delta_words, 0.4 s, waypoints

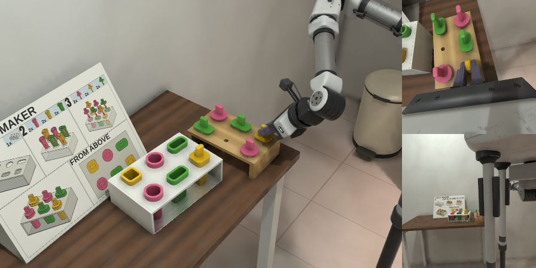R 164 908 1085, -56 71 43, 61 0 79, 11. Base. Camera 998, 0 65 76, 100 1 0

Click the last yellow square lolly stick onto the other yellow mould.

R left 10 up 74 near 5 ccw 2 close 11 B500500500
